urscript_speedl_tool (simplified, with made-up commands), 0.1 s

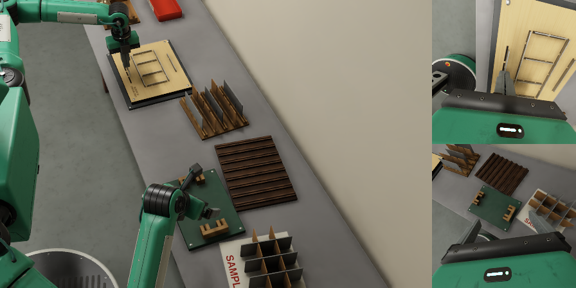R -38 1172 843, 34 77 54, 85 0 -53, 110. L -317 1326 1575, 1 100 -2, 93 -1 37, 1. Base. Camera 1399, 1 75 67, 100 -1 0

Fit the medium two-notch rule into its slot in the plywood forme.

right: speedl(in_tool([0.000, 0.000, 0.000, 0.00, 0.00, 0.00]), a=5)
right: rq_move(0)
left: speedl(in_tool([0.007, 0.000, 0.047, 0.03, -0.06, 0.00]), a=5)
left: rq_move(254)
set_base([0.000, 0.000, 0.00])
